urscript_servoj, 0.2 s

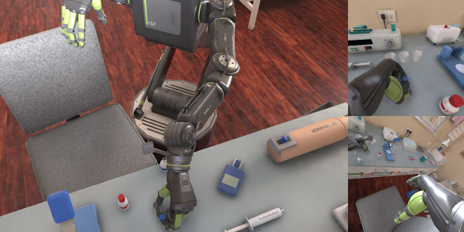R joints 123 14 -76 77 -97 102 -119, 492 -19 273, 0 0 -100, 100 0 0, 96, tips 15 -12 123, 21 106 124, 4 106 125, -13 107 122, -28 104 102. L joints 85 23 -73 31 46 -48 84, 803 332 3, 51 -28 -81, -57 -82 -7, 3, tips 18 -33 106, 18 -59 108, 7 -44 66, -9 -40 59, -21 -40 53. Torso joints 174. Camera 1031 474 720, -59 -27 -76, -41 91 -1
servoj([2.1536, 0.2438, -1.3190, 1.3363, -1.6880, 1.7866, -2.0699]) # right
rq_move(0) # right
set_thumb([0.015, -0.012, 0.123]) # right
set_index([0.021, 0.106, 0.124]) # right
set_middle([0.004, 0.106, 0.125]) # right
set_ring([-0.013, 0.107, 0.122]) # right
set_little([-0.028, 0.104, 0.102]) # right
servoj([1.4881, 0.3962, -1.2728, 0.5340, 0.8052, -0.8322, 1.4578]) # left
rq_move(246) # left
set_thumb([0.018, -0.033, 0.106]) # left
set_index([0.018, -0.059, 0.108]) # left
set_middle([0.007, -0.044, 0.066]) # left
set_ring([-0.009, -0.040, 0.059]) # left
set_little([-0.021, -0.040, 0.053]) # left
set_torso([0.174])

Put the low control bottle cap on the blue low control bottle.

servoj([2.1542, 0.2444, -1.3186, 1.3378, -1.6876, 1.7872, -2.0688]) # right
servoj([1.5301, 0.4493, -1.2913, 0.6577, 0.7838, -0.9396, 1.5354]) # left
rq_move(255) # left
set_thumb([0.018, -0.035, 0.105]) # left
set_index([0.019, -0.054, 0.106]) # left
set_middle([0.007, -0.044, 0.064]) # left
set_ring([-0.009, -0.041, 0.058]) # left
set_little([-0.021, -0.041, 0.052]) # left
